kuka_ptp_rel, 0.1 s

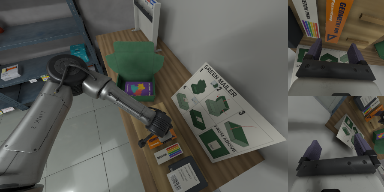R joints 18 122 11 118 -47 100 -150, 290 -408 497, 0 0 -100, 0 100 0, 94. L joints 94 14 -114 117 70 -58 57, 400 -35 107, 15 -20 -97, 79 61 0, 74. Torso joints 351. Base. Head 14 57. Camera 228 17 667, 53 13 -84, 24 -97 0

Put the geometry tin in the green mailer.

R: PTP_REL {A1 0.03, A2 -0.01, A3 -0.02, A4 -0.05, A5 -0.03, A6 0.07, A7 -0.05}
L: PTP_REL {A1 -0.15, A2 -0.20, A3 0.02, A4 -0.03, A5 -0.18, A6 -0.06, A7 0.24}
